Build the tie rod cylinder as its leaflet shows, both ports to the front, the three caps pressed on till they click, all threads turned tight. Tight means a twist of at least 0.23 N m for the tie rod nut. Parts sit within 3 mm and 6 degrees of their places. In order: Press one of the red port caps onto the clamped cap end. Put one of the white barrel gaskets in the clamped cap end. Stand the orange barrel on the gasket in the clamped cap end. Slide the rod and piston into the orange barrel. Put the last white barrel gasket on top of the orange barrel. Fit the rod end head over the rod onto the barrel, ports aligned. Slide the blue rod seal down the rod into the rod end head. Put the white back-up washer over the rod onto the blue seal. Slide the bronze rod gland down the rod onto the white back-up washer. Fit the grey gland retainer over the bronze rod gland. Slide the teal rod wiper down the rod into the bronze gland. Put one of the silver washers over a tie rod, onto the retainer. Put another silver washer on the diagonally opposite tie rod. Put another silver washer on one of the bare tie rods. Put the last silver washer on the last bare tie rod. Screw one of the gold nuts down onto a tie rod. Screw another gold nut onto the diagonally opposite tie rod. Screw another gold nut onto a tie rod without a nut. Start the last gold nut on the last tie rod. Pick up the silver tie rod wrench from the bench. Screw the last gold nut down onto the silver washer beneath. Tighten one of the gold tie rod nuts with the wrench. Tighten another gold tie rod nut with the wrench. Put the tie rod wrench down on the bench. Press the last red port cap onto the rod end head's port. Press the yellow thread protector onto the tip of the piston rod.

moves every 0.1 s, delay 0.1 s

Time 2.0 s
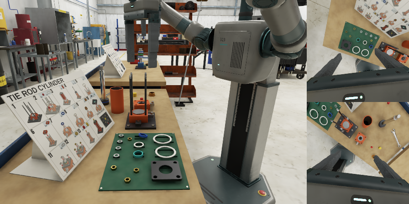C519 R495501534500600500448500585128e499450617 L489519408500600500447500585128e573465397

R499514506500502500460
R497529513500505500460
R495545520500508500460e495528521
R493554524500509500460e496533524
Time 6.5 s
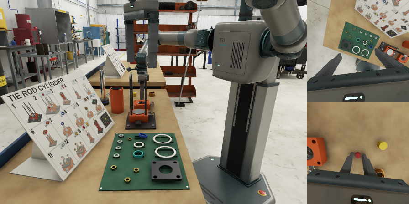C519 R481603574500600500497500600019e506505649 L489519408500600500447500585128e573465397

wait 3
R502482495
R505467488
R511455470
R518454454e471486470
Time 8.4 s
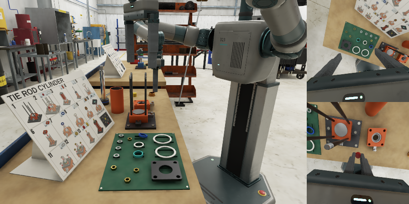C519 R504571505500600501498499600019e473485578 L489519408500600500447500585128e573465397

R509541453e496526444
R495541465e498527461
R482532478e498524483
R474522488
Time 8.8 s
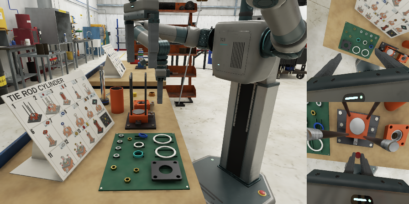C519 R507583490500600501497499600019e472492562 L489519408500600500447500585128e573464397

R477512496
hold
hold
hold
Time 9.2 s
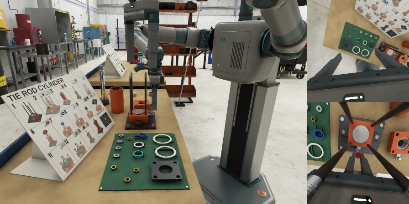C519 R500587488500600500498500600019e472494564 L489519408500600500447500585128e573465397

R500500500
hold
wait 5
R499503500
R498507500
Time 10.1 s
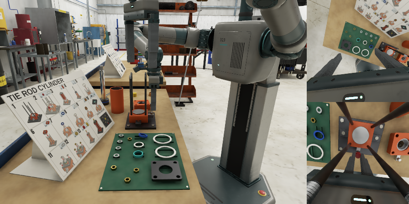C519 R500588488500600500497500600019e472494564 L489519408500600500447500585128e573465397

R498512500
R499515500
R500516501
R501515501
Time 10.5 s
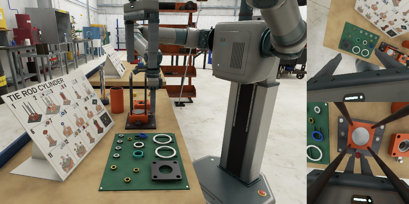C519 R499591487500600500497500600019e472496564 L489519408500600500447500585128e573465397

R501511501
R501507501
R501502501
R501498501
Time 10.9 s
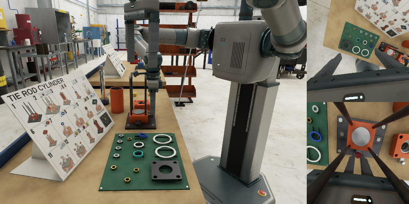C519 R499593487500600499498501600019e472498563 L489519408500600500447500585128e573465397

R501497501
R501496501
hold
hold
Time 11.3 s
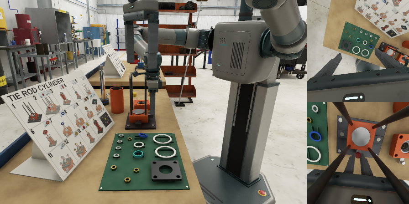C519 R499593487500600500497500600019e472498564 L489520408500600500447500585128e573465397

hold
hold
R501498501501499501510 L506514507500503500460
R502497501501499501509 L510529513500506500460
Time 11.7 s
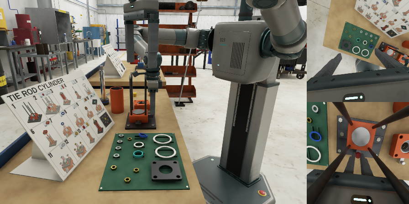C519 R499593488500600500497500600029e472498564 L489520408500600500448500585119e573465396

R507489501 L514546519500509500467
R514479500500500500540 L516554522500511500500
R524467501500500500540e502478496 L518559524500512500500
R530459502500500500540e503472495 L519560525500513500500
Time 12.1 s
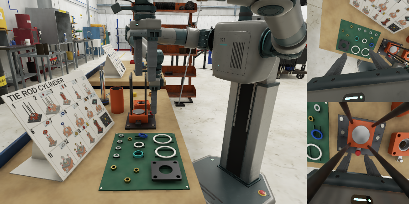C519 R502588488500600500497500600068e472495563 L493536414500600500457501590086e575472391

R524449505500500500526e504467501 L519560525501513500500
R511438507e505463511 L519560525501513500500
R497428509e507459519 L518561526501513500500
R488422510e509457524 L518561526501513500500
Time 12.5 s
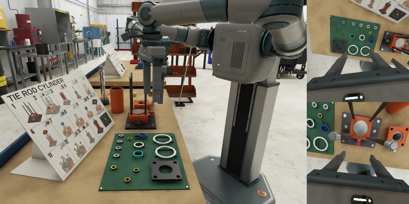C519 R507570489499600500497500600094e474483565 L499555422500600500470500596086e576480387

R480420512e510460529 L518561526500513500500
R474422515e510465532 L519560526500513500500e495530498
R462432521e509476537 L519560526500513501500e494531499
R450446528e507487541 L518560526501512501500e493532501
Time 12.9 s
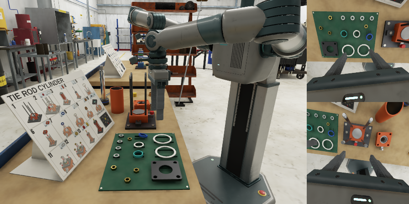C519 R501548493500600500497500600094e476473572 L504572429500600500483500598086e575488386

R439465534e505498543 L517556524501512500500
R432481537 L514550521501510500500
R429496538 L510534514500507500500
R430509538 L506518508
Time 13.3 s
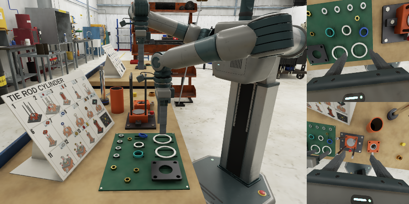C519 R479537504501600499497501600094e478472589 L509591437500600500496500600086e573498386

R435523536
R442534532 L502501501
R451545527e497526514
R459552522
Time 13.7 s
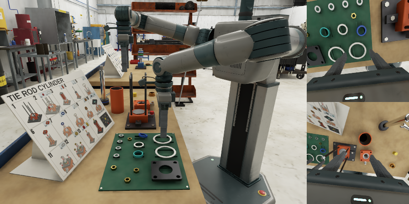C519 R459546515501600500497500600094e478480598 L509593437500600500497500600086e573499387

R467553517
R475548514
R484533510
R492518506
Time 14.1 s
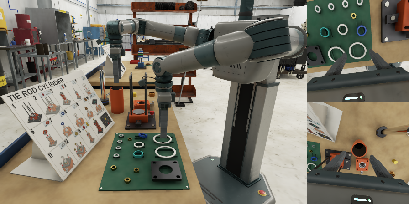C519 R450560519501600500497500600094e477486600 L509593437500600500497500600086e573499387

hold
R500501500
hold
hold
hold
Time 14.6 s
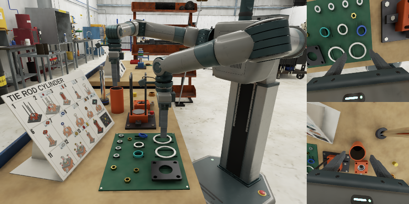C519 R449563520500600500497500600094e477489601 L509593437500600500497500600086e573499387

hold
R502498499 L502499500
hold
hold
L502498499
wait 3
L501511499500500500497
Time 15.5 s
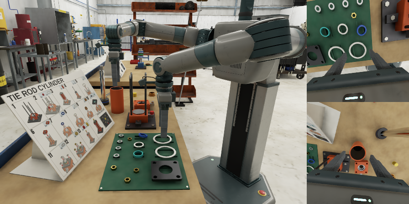C519 R449563520500600500497500600094e477488600 L510592437500600500497500600086e573499386

L501522499
L501527499
L501524500
L501515500
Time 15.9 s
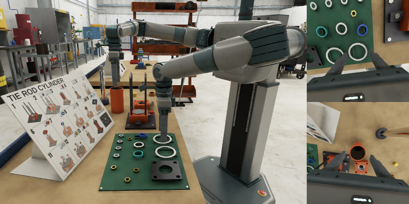C519 R449563520500600500497500600094e477488600 L509599437500600500497500600083e572504387

hold
hold
hold
L501499500500500501460
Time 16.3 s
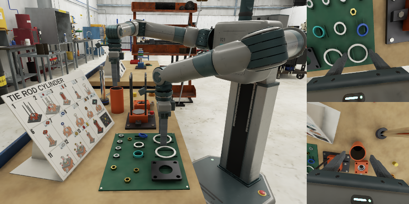C519 R449563520500600500497500600094e477488600 L509601437500600500497500600083e572505387

L501499500500500501460
L501499499500500501460
L501499499500500500490
L502499499500500500490
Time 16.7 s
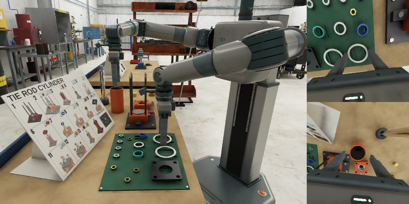C519 R449563520500600500497500600094e477488600 L509601437500600500497500600077e572505387

L502499500500500500490
hold
L501499500
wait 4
R509489508 L501481501
R518478518 L500461502
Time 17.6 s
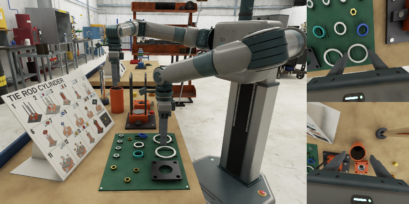C519 R449563520500600500497500600094e477488601 L509601437500600500497500600077e572505387

R527467527 L497438507
R533460533 L495424514e497456507
R535458536e517486535 L491418520e492452513
R536457537e518486535 L488416524e489452519
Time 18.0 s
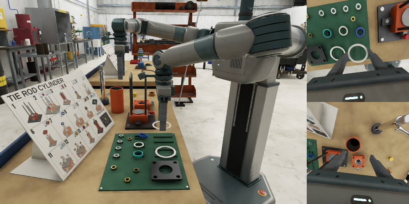C519 R458552529499600500497500600094e482485612 L508580440499600500497500600077e572492388

R536457537e519487534 L487416526e488454522
R537457537e520490533 L486416527e487455525
R537456537 L485417530e486456529
R537456537 L483420534e483459534
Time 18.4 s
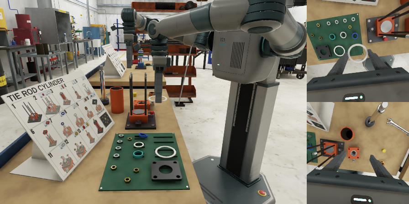C519 R467540540499600499497501600094e487482621 L503557447500600500497500600077e570481393

R535459534501500499500 L478430544e476464544
R531465530 L472442554e468471554
R522476521 L465461564e461482563
R512486512 L462478570e458492569
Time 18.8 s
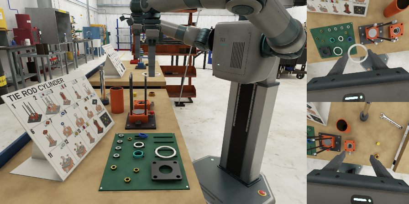C519 R478528551499600500497500600094e494480632 L494534464500600500497500600077e560467410

L463495568e461502566
L468510560e466510559
L477529543
L486546527
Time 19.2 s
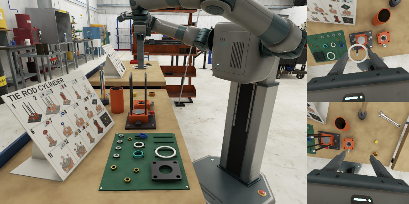C519 R479526552500600500497500600094e495480633 L484534482501600500497500600077e551467426

L494559513
L498566505
L501569502
L501570501
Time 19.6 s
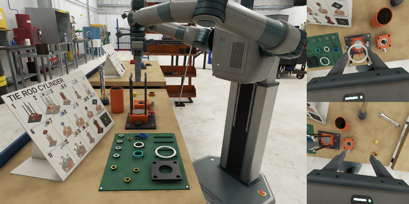C519 R479526552500600500497500600094e495480632 L481552487500600500497500600077e545476431

R502499500 L502570501e491539501
L501569500
L501565500
L502558499
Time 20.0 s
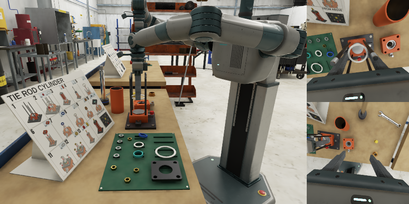C519 R479526552500600500497500600094e495480632 L481577487500600500497500600077e542491430

L502540499
hold
hold
hold
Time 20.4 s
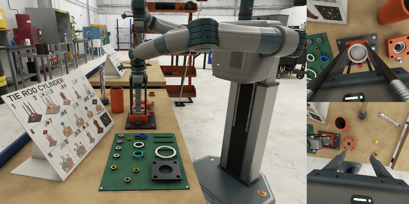C519 R479526552500600500497500600094e495480632 L481587487500600500497500600077e542498430

L501500500
hold
L501500500
L502503499
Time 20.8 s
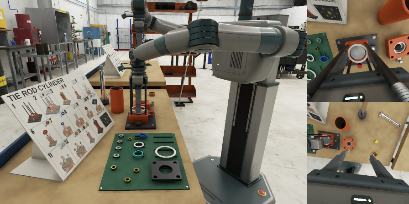C519 R479526552500600500497500600094e495480632 L481587487500600500497500600077e541498431

L502507499
L502511499
L501513499
L501510499
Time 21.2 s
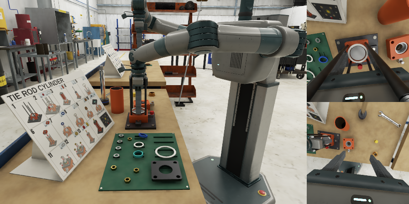C519 R479526552500600500497500600094e495480632 L481590487500600500497500600077e541500431

hold
L502502500
hold
hold
L502500500500500500510
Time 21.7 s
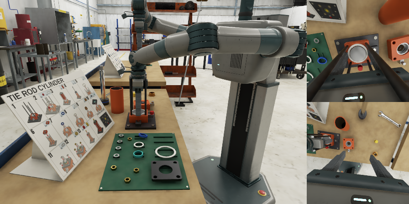C519 R479526552500600500497500600094e495480632 L481591487500600500497500600077e541501431

L502496500500500500509
L502482500
L502464500
L501442500
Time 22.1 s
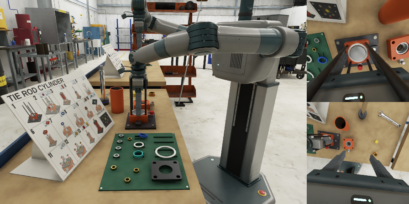C519 R479526552500600500497500600094e495480632 L481588487500600500497500600086e542498430

L501428499
L502419499e506454502
R500500498 L502416499e507452504
R493509491 L502416500
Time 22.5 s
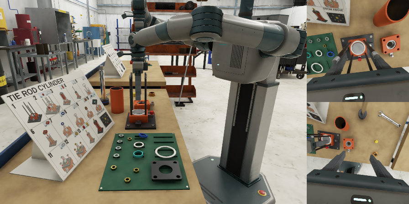C519 R479526552500600500497500600094e495480632 L481568487499600500497500600086e543488429

R484519482 L503418498500500500504
R476530473 L506430489
R470536467 L511445477500499499500
R468539464 L518465460500498499500
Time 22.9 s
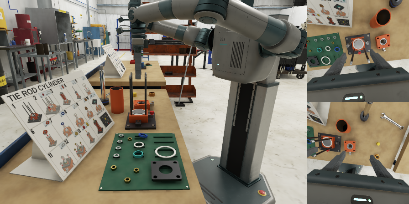C519 R473534545500600500497500600094e490481626 L482542484499600500496500600090e548472428

R467541462 L524481444500496499500
R467541462e479508463 L528497435500495500500e531497447
R466542462e480509462 L530510432500495500500e534503445
R466541463e481510461 L529523435500496500500
